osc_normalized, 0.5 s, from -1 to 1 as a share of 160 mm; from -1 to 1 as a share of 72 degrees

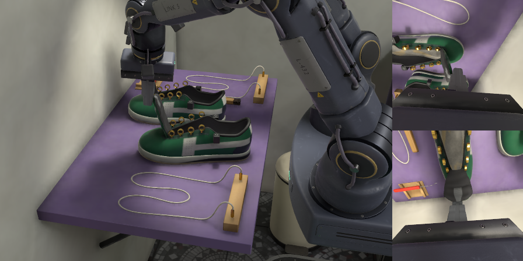R 602 -135 151, 24 -1 -97, 3 100 0, 0. L 515 48 152, 12 -19 -97, 98 20 8, 0. Base. Camera 210 913 645, 18 -82 -54, -98 -22 0

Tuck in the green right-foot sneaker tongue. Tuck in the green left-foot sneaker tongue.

[-0.432, 0.016, -0.175, 0.006, 0.159, 0.000, 1.00, -0.432, -0.092, -0.175, -0.014, 0.051, 0.001, 0.99, 0.000, 0.000, 0.000]
